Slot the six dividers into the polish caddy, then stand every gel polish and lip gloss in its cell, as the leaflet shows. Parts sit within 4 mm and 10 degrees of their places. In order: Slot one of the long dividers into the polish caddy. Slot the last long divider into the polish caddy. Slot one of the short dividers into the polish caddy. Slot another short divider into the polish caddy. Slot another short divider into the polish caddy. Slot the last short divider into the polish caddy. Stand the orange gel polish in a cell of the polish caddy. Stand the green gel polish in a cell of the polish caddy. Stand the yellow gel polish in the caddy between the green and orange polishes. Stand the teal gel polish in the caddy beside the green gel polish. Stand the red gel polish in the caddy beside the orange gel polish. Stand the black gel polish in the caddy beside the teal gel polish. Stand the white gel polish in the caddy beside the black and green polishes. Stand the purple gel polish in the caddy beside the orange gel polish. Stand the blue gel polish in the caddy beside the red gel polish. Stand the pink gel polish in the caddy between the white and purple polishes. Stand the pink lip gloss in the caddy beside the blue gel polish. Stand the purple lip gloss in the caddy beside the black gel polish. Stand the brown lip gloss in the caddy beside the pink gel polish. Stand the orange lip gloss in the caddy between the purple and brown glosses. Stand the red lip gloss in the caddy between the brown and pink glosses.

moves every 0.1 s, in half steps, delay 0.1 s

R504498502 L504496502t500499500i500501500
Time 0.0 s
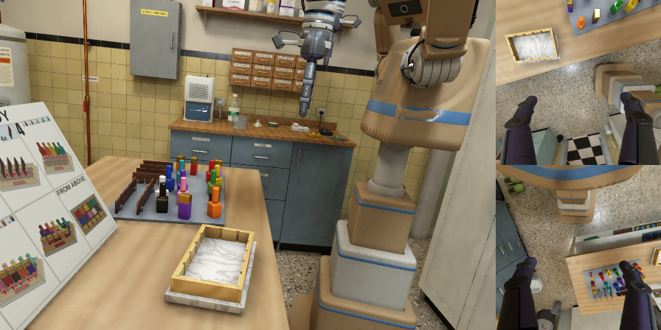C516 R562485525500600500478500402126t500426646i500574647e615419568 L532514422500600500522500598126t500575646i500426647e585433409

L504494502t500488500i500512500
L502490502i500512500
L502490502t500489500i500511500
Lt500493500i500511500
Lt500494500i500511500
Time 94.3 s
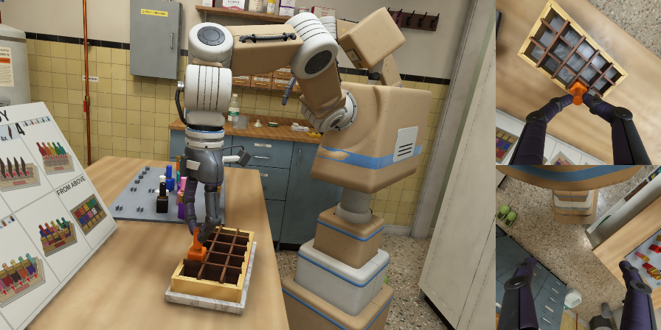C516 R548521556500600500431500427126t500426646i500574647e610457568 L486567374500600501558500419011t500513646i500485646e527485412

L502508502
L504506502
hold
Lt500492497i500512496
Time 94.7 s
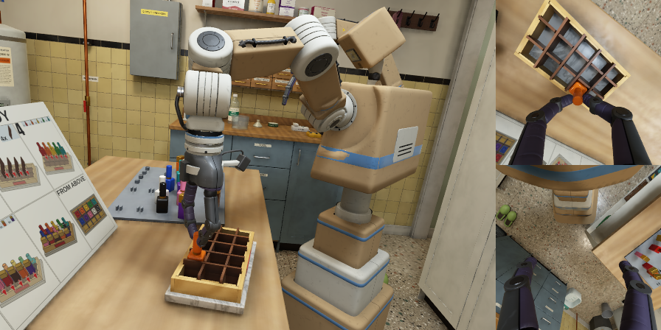C516 R548521556500600500431500427126t500426646i500574647e610457568 L486568374500600501558500419011t500513646i500485646e527486411

Lt500490497i500514495
Lt500491497i500512495
Lt500497499i500505499
L502496500t500501500i500499500
L502494500t500504500i500497500
L504490502
L504470504
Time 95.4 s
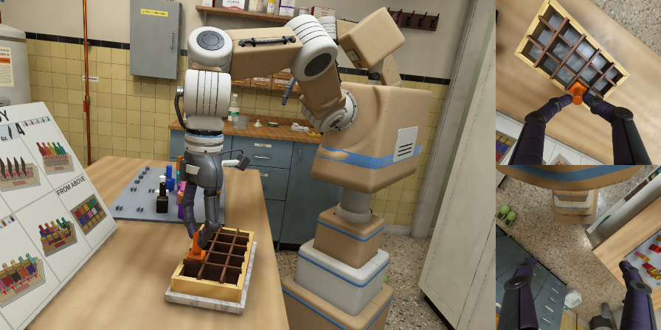C516 R548521556500600500431500427126t500426646i500574647e610458568 L485568374500600501558500419016t500516646i500483646e527485411

L504450510t500502500i500501500
L502440536500498502500i500500501
L503442568500496502500
L503454594500494500500t500501500i500499500
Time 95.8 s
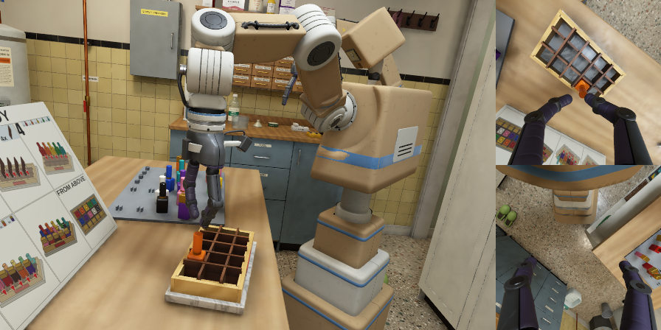C516 R548521556500600500431500427126t500426646i500574647e610457568 L485559379500600500559500419018t500518646i500483647e529481414

L503468606502492500500e536466512
L502480614502492500500e530472512
L502486616502492500500
L502492616502492500500
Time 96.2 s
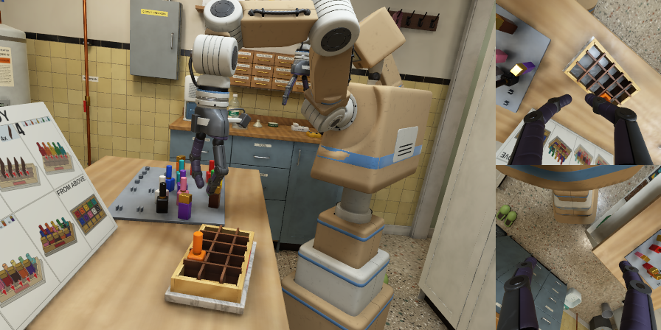C516 R548521556500600500431500427126t500426646i500574647e610458568 L485553400499600499563500422020t500518646i500482646e537473416

L502494616502492500500
L504498614504492500500
L502500618504490500500
L502502616502490500500
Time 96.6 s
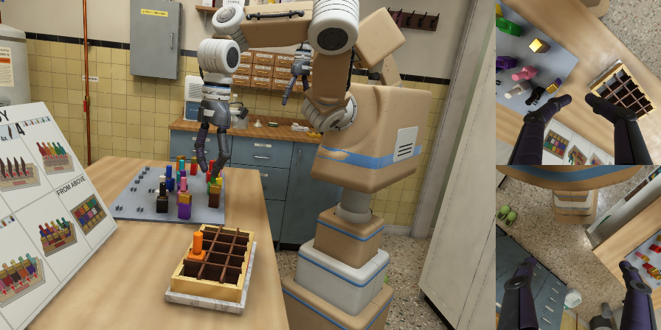C516 R548521556500600500431500427126t500426646i500574647e610458568 L484553426499600499568500426020t500519646i500482646e538473416

L502504618502492500500
L502506616504492500500
L502508616504492500500
L501512612502492500500
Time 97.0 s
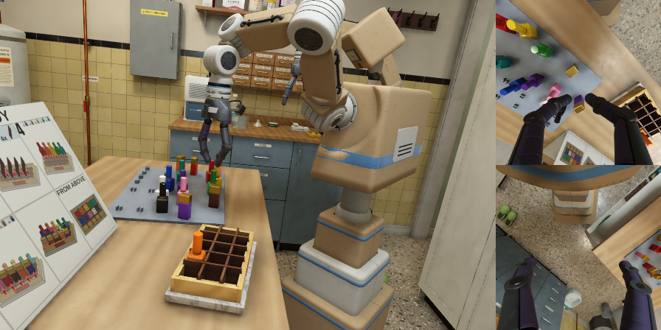C516 R548521556500600500431500427126t500426646i500574647e610458568 L483554450499600499572500431020t500519646i500482646e528473420

L503514608502492500500
L503516594504494500500
L503518578504494500500
L503522554
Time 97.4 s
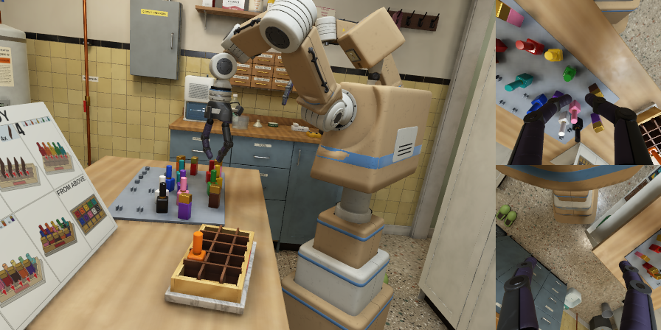C516 R548521556500600500431500427126t500426646i500574647e610457568 L483558469499600499575500434020t500519646i500482646e516473428

L502522530
L502514514
L502504506
hold
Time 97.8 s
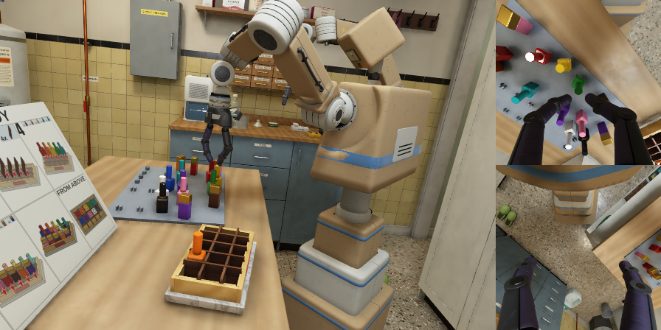C516 R548521556500600500431500427126t500426646i500574647e610457568 L483561473500600500576500435020t500519646i500482646e513474430

hold
L504510498500498500500t500503500i500497500
L504524498500496500500
L504530498502496500500
L504526498502496500500
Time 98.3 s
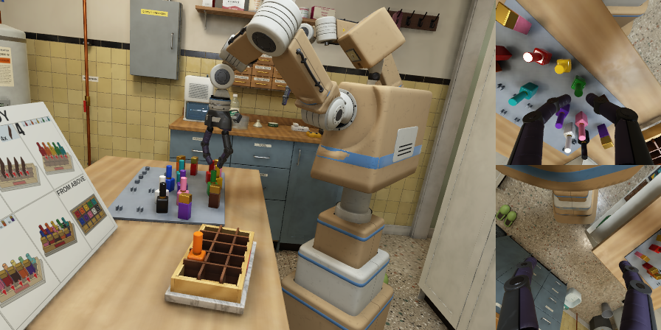C516 R548521556500600500431500427126t500426646i500574647e610458568 L483565473500600500577500436024t500521646i500480646e511477429

L504520498500498500500
L504516500
hold
L502500500
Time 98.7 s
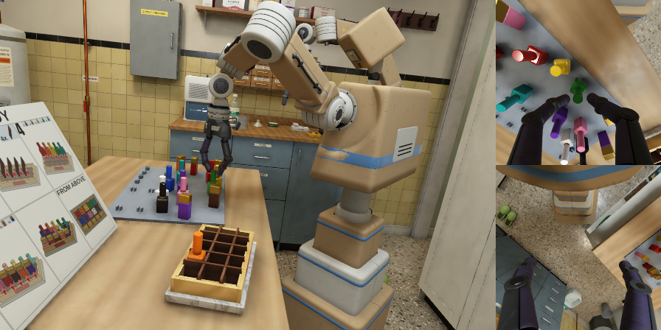C516 R548521556500600500431500427126t500426646i500574647e610457568 L483569473500600500578500437026t500521646i500479646e509479429

hold
hold
L502498500t500495500i500504500
hold
L504500500t500495500i500504500
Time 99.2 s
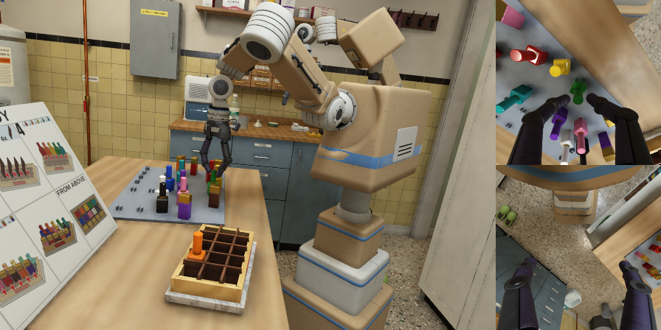C516 R548521556500600500431500427126t500426646i500574647e610457568 L483570473500600500578500437020t500518646i500481646e509479429

Lt500495500i500505500
Lt500495500
L502492500t500495500i500505500
L502476500t500497499i500505499e510484504
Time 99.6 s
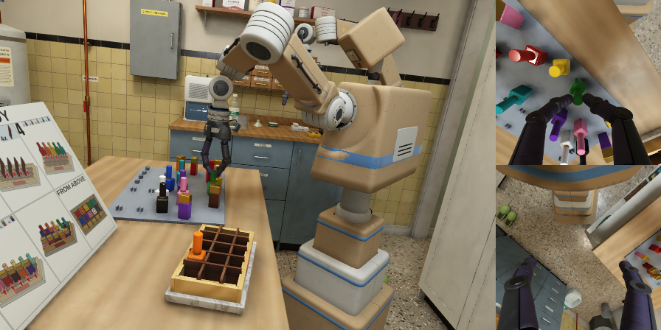C516 R548521556500600500431500427126t500426646i500574647e610457568 L483570473500600500578500437013t500514647i500484647e509479429

L504458498t500492496i500514494
L504436484500504500500t500486493i500522489
L505422462500506500500t500485492i500523488
L505424432500512500500t500484493i500523489
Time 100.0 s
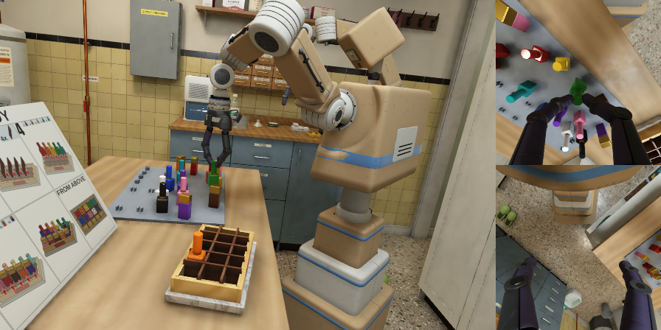C516 R548521556500600500431500427126t500426646i500574647e610457568 L483558469500600500576501435010t500513646i500486646e517473427

L507440410500516500500e574474473
L507456392498518498500e580472479
L508468386498518500500e570478485
L508478384498520500500
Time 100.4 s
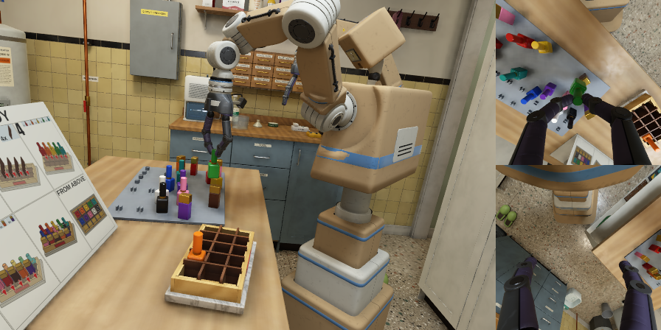C516 R548521556500600500431500427126t500426646i500574647e610458568 L484550452500600501569501428009t500512646i500486646e529470422

L508484382498522500500
L508490380496520500500
L508494380496520500500
L508500382496520500500
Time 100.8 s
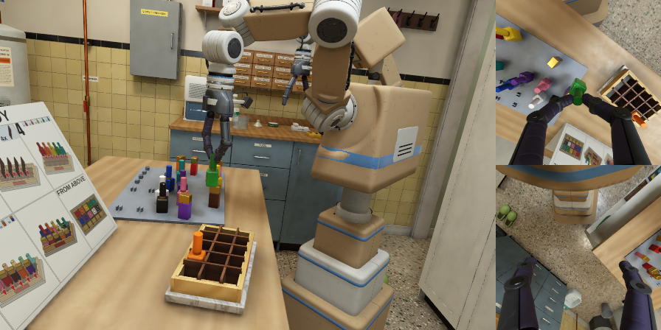C516 R548521556500600500431500427126t500426646i500574647e610458568 L486547428500600502558501419009t500512646i500486646e540469419

L508506382496520500500
L508510386496520500500
L507516390496520500500
L507524408496516500500
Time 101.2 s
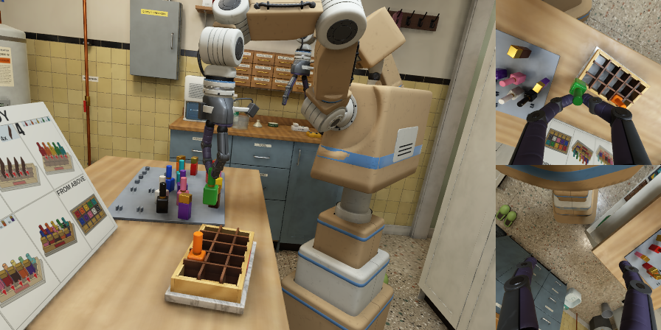C516 R548521556500600500431500427126t500426646i500574647e610457568 L487550402500600502544501410009t500512646i500486646e540470418

L507530430496512500500
L505532458
L504528484498504500500
L502516496
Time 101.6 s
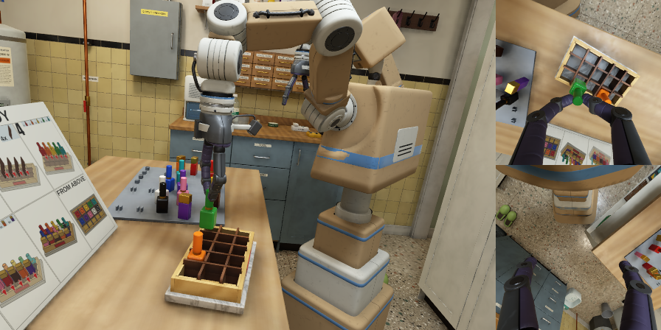C516 R548521556500600500431500427126t500426646i500574647e610457568 L488556392500600501539501408009t500512646i500486646e538474415

hold
hold
L504498500
L504498500498498500500
L504500500498494500500
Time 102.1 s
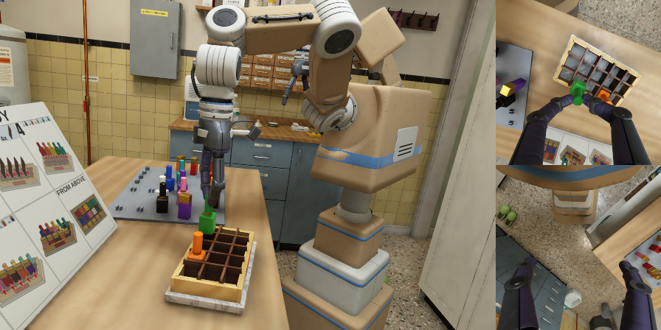C516 R548521556500600500431500427126t500426646i500574647e610457568 L488558392500600500539500408009t500512646i500486646e538474415

L502504500498490500500
L502506500
L504508500
L504508500
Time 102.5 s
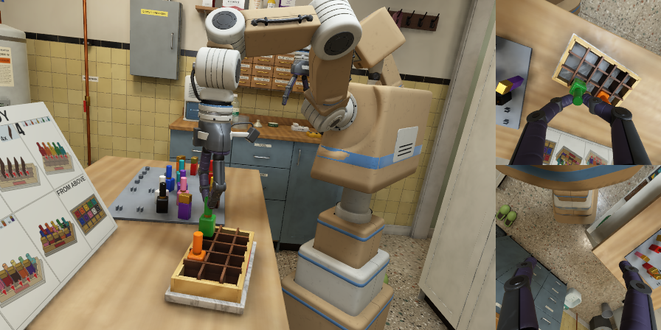C516 R548521556500600500431500427126t500426646i500574647e610457568 L488559392501600499543499410009t500512646i500486646e538475414

L504508500
L504508500
L504508500
L504508500
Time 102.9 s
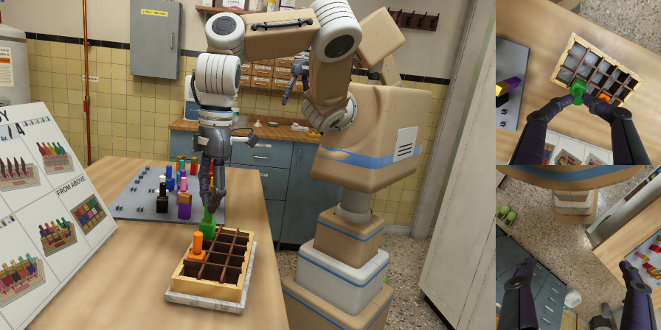C516 R548521556500600500431500427126t500426646i500574647e610457568 L488561392501600499543499410009t500512646i500486646e538476413

L504508502
L502508502
L502508502
L502508500
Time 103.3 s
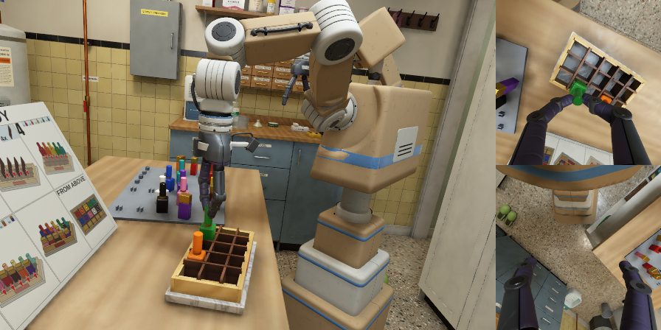C516 R548521556500600500431500427126t500426646i500574647e610457568 L488563392501600499543499410009t500512646i500486646e538477413

L504508500
L504508500
L504508500
L504510500
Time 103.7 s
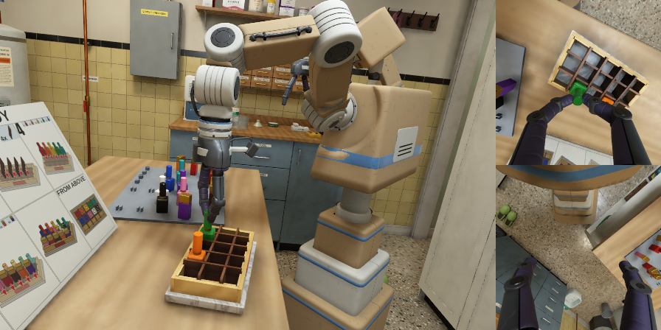C516 R548521556500600500431500427126t500426646i500574647e610457568 L488566392501600499543499410009t500512646i500486646e538479412

L502510500
L502506500
hold
L502500502
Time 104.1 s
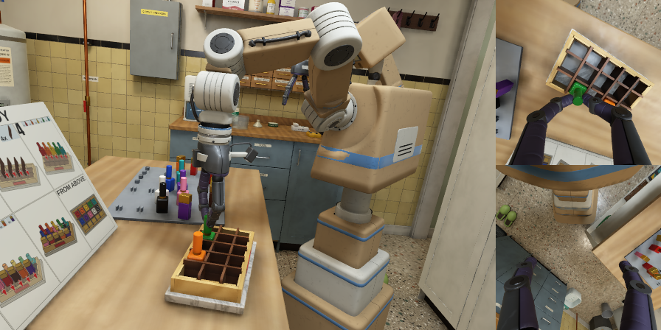C516 R548521556500600500431500427126t500426646i500574647e610457568 L488568392501600499543499410009t500512646i500486646e538480411

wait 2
Lt500491496i500513495
L502498500t500499500i500501500
L502496500t500502500i500498500
L502490502t500503500i500497500
L502470504
L504452510
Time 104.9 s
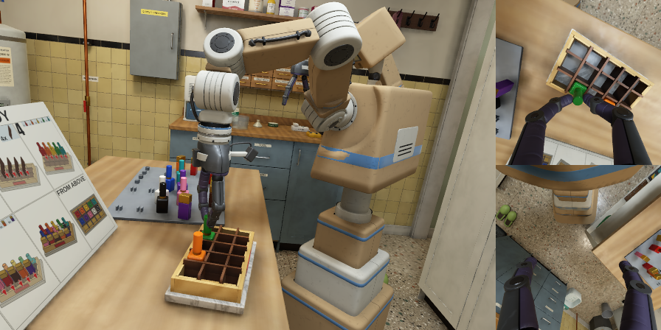C516 R548521556500600500431500427126t500426646i500574647e610458568 L488567392501600499543499410015t500516646i500484646e538479412

L504440534500504500500
L503442564500508500500t500502500
L501454588500512500500
L501470600502512500500t500502500i500499500
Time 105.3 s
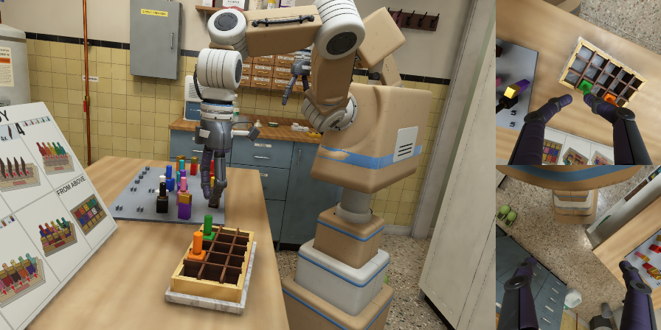C516 R548521556500600500431500427126t500426646i500574647e610457568 L488556401500600499540499408017t500517646i500483646e541472416

L501482608502514500500
L501488610502514500500
L501492612502514500500
L501494612504514500500
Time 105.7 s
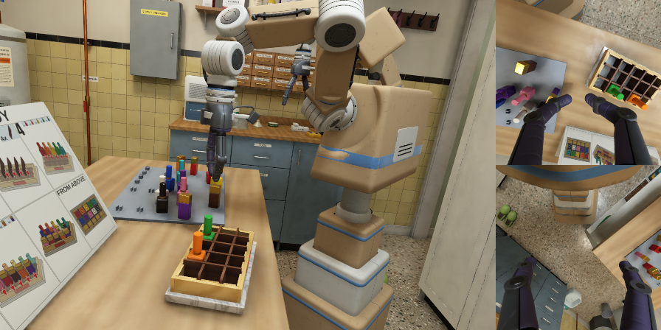C516 R548521556500600500431500427126t500426646i500574647e610458568 L487553423500600498531498405020t500518646i500482646e540470418

L502498614504514500500
L502500614504514500500
L499502610502514500500
L499504612502514500500
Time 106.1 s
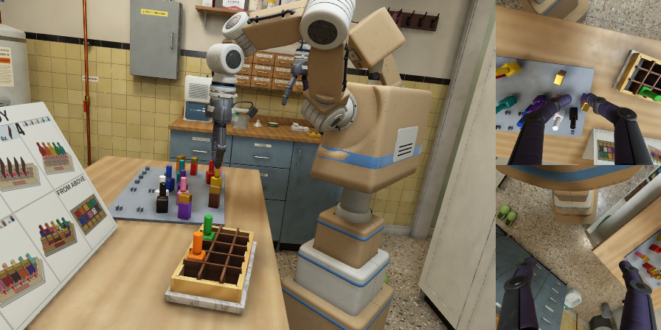C516 R548521556500600500431500427126t500426646i500574647e610458568 L486553446500600499521499402020t500518646i500482646e532469421

L501508610504514500500
L501510610504514500500
L501512608504512500500
L501514604504512498500
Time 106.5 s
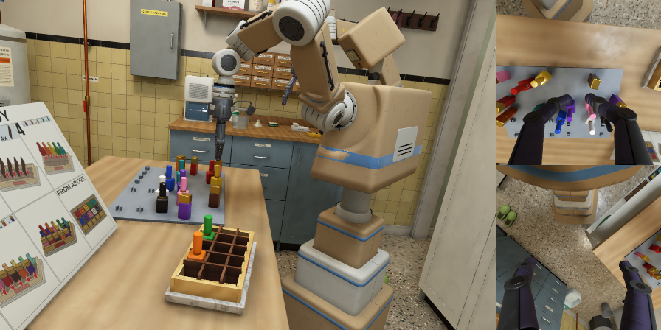C516 R548521556500600500431500427126t500426646i500574647e610457568 L485555468500600498511499401020t500519646i500482646e520468430

L501516592504512498500
L501518570504508500500e457506547
L501520546504506502500e460518525
L502522524e468522510
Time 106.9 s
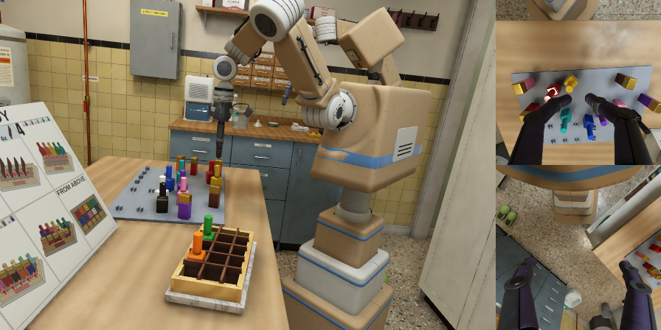C516 R548521556500600500431500427126t500426646i500574647e610457568 L485559485500600499504499400020t500519646i500482646e510468440

L502514510e482514504
Le492508502
hold
L504496500500500500500
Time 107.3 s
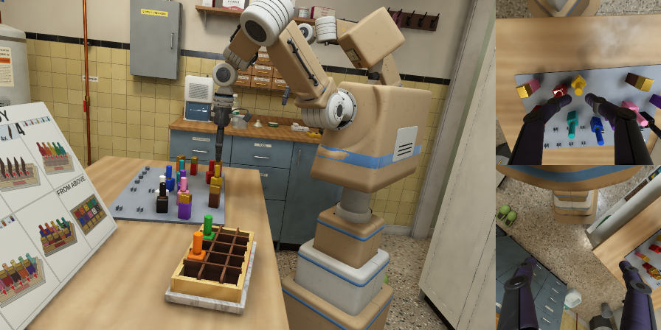C516 R548521556500600500431500427126t500426646i500574647e610457568 L485562487500600500503500400020t500519646i500482646e508470441

L504498500t500503500i500497500
L502508500
L502520500
L502526498500498500500
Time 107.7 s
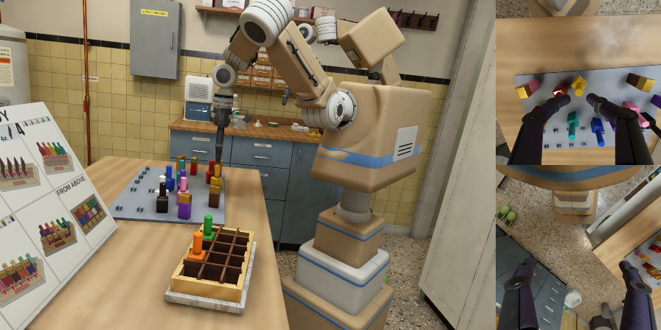C516 R548521556500600500431500427126t500426646i500574647e610457568 L485563487500600500503500400024t500521646i500480646e508470441

L504526498
L504520498
L504514500
hold
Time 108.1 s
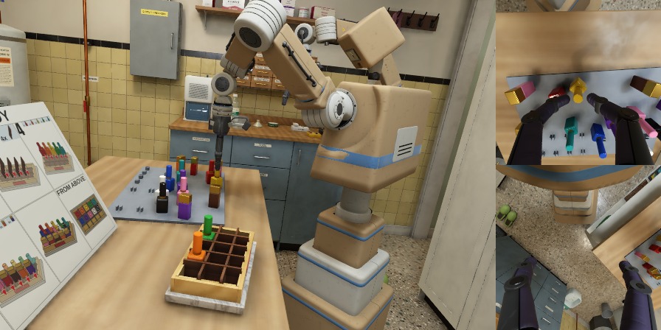C516 R548521556500600500431500427126t500426646i500574647e610457568 L484569486500600500504500400026t500521646i500479646e505473441

hold
hold
L502498500t500495500i500504500
L502500500
Lt500495500i500504500
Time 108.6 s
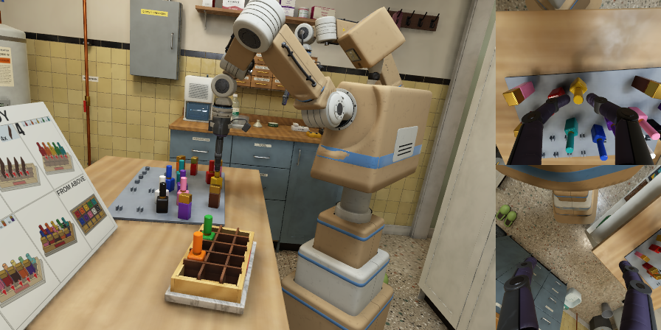C516 R548521556500600500431500427126t500426646i500574647e610457568 L484569486500600500504500400020t500518646i500481646e504473441

L504500500t500495500i500504500
L504498500t500495500i500504500
L504494500t500495500i500504500
L502478498t500498499i500504499
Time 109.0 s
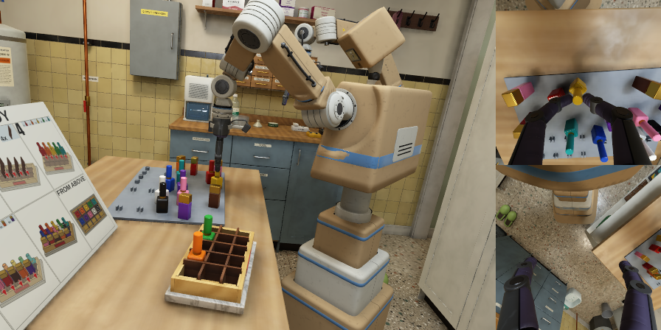C516 R548521556500600500431500427126t500426646i500574647e610457568 L485570486500600500504500400013t500514646i500484647e504474441

L502462494500502500500t500492496i500513494
L504444478500506500500t500487493i500522490
L503434454500512500500t500485493i500523489
L503436428500518500500t500485493
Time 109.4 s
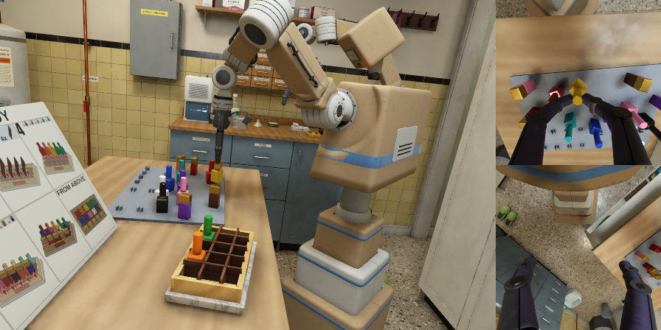C516 R548521556500600500431500427126t500426646i500574647e610457568 L485560482500600500500500400010t500513645i500486646e511471436

L503446408498524500500
L503456396498528500500
L505462396498528500500e565494457
L505466394498528500500e574478477
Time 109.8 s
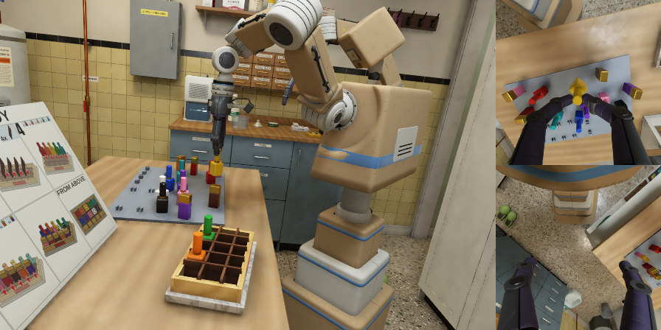C516 R548521556500600500431500427126t500426646i500574647e610457568 L485551462500600501482501402010t500512645i500486646e524471424

L505468390496528500500e570474489
L503472390496530500500e556482493
L501474388498530500500
L503478388498530500500
